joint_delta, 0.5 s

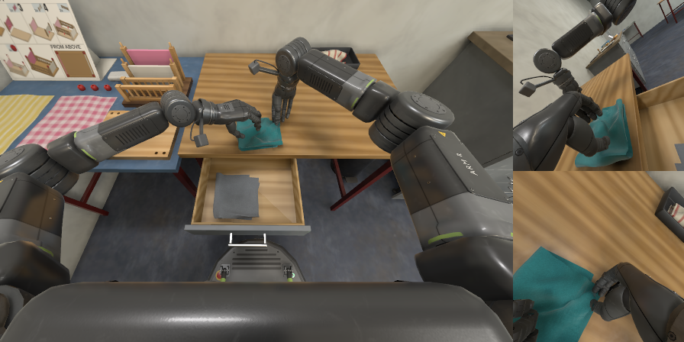R joints 86 15 -80 61 73 -84 45, 594 -73 823, -47 3 -88, 88 0 -47, 12, tips 15 33 124, 21 60 126, 4 61 125, -12 61 122, -27 63 109. L joints 71 43 -74 104 87 -34 -19, 504 23 864, 17 -36 -92, -33 86 -40, 40, tips 15 -19 124, 21 -74 125, 4 -74 125, -13 -75 122, -28 -77 109. Torso joints 220. Base. Head 0 54. Camera 120 1 1288, 49 0 -87, 0 -100 0

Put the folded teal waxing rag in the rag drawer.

R499500499500500500500504t500500500i501507501m500500500r500500500l500500500 L499478550371770314152499t500500500i500500500m500500500r500499500l500500500 B500500500
